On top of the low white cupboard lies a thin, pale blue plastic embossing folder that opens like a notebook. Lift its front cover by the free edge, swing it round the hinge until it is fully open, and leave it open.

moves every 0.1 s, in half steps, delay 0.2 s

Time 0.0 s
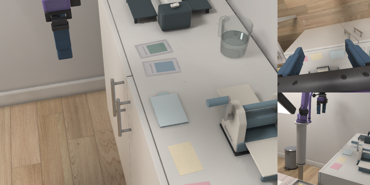C544 R460635430500600500478500597094e396570451

hold
R504506505495492503500
R514514511486480509500
R525526519481474511500
R533534526479472512500
R537538531479472512500
R538540533481472511500
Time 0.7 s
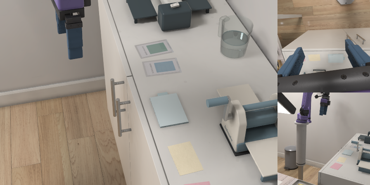C544 R465640434494599487461510591094e403571454

R538540533481472511500
R540540532481472511500
R540542532481472511500
R540544532479472512500
R541546534479472512500
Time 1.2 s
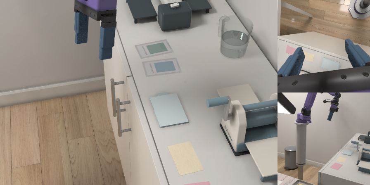C544 R475651443489594466436519575094e418576462

R541546534482472513500
R542548531481472511500
R542550531481472511500
R542552533481472511500
R541554534481472511500
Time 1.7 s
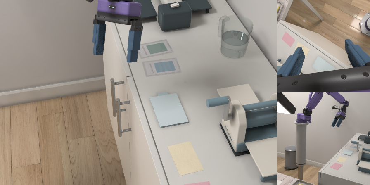C544 R487665452489584446417522551094e434585473

R541554534481470511500
R542556533481470511500
R545558534481472511500
R543560535479472512500
R542560533481472511500
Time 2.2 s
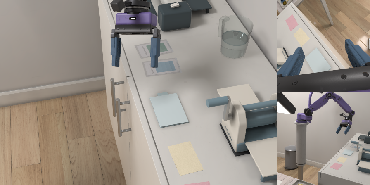C544 R499680461497571430404518522094e447600486

R543562535481472511500
R545562534481472511500
R544564536481470511500
R539556530481470511500
R532544525481472511500
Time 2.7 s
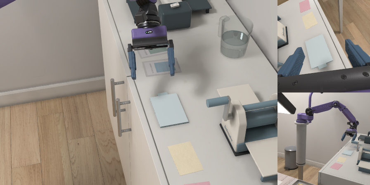C544 R511697470510557419401508493094e456622498

R522526514486480509500
R510510506
hold
hold
R500502500500500500460
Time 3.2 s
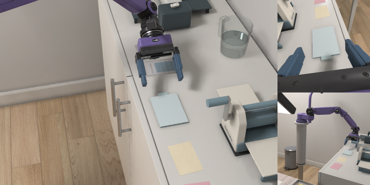C544 R516704474519550415402500478094e457632503

R499522498500500500460
R499540498500500500460
R500540500
R500530500500500500460
R500520500
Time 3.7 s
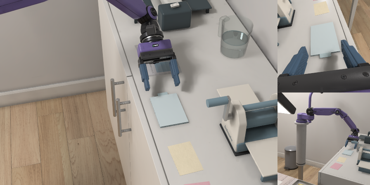C544 R516710474519550415402500478054e457638503

R500514500
hold
hold
hold
hold
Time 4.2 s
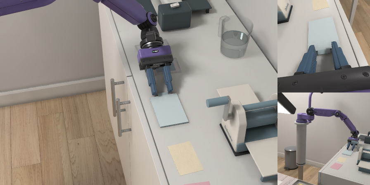C544 R516713474519550415402500478037e458641503

hold
R500500500500500500497
R500500500500500500496
hold
hold
R500500500500500500497
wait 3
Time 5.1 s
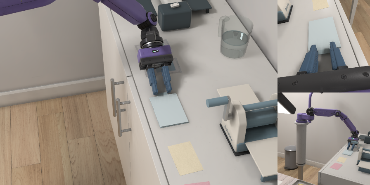C544 R516713474519550415402500478030e458641503

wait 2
R500494500
R500482500
R501464497497500499500
R502450490495500498500
R505442482493500499500
R506438475490500498500
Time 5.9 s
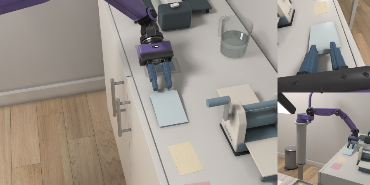C544 R516706473519548415402500478030e457635503

R506442471
R506452471495500498500
R505470482
R502490495
hold
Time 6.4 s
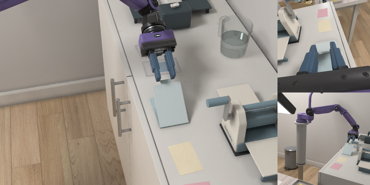C544 R517693467520543412403500478030e457626499

hold
R502492490512500503500
R505482478525500506500
R508478470533500509500
R507478468536500509500e490452443
R508480465536500509500
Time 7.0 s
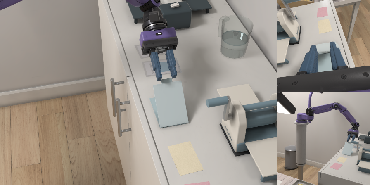C544 R518690463519554418402500478030e456617492

R509482463537500509500
R509484463537500507500
R510486460537500507500
R510490462537500509500
R509494458536500509500
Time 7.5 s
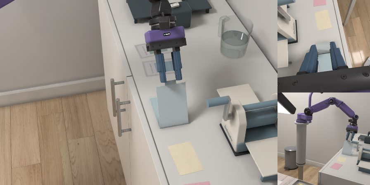C544 R520685453513580442402500478030e453608476

R510498460536500509500
R510502460536500509500
R508506461530500508500
R509508463520500504500
R508510461500500500500
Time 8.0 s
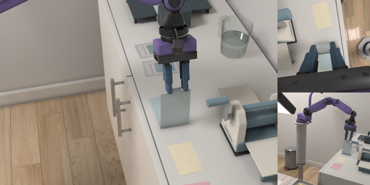C544 R523684442506596472402500478030e455612461

R509512458482500495500
R512514456470500492500
R511516455463500491500
R510522457463500491500
R510524457463500491500
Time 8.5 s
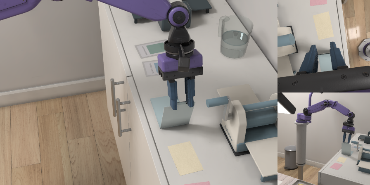C544 R525687430508592462402500478030e456616459

R510526462463500491500
R509530467463500491500
R507530472463498491500
R506526480463498491500
R503520488465500492500
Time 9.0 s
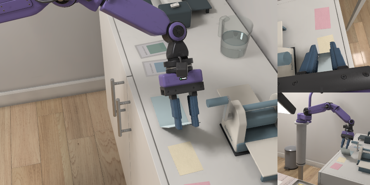C544 R528694420515572433402500478030e459624462

R502514490471500494500
R502506495482500495500
hold
hold
hold
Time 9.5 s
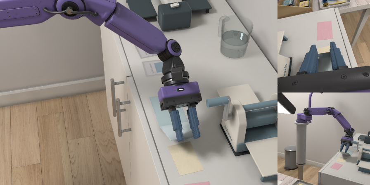C544 R529698417519553417402500478030e461632466

R499500498501500502514
hold
R500500500
hold
hold
hold
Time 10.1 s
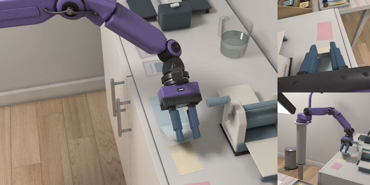C544 R529698417519553417402500478030e461632465

hold
hold
R497494508
R493482523
R489466547
R485450570
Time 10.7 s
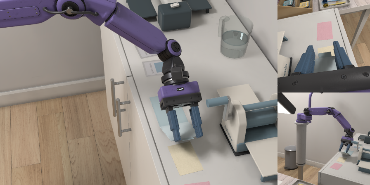C544 R528697418518553417402500478044e461630467

R483440579
R482438578
R486452558
R493478528
hold
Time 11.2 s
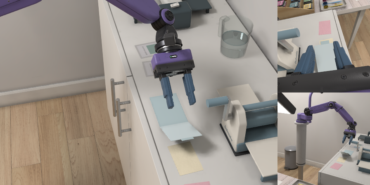C544 R524683437519553417403500478044e457615478

hold
hold
hold
hold
hold
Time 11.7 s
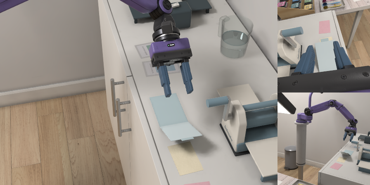C544 R523682439519553417402500478044e456615478

hold
hold
hold
hold
hold
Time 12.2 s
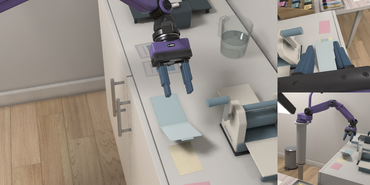C544 R523682439519553417402500478044e456615478

done
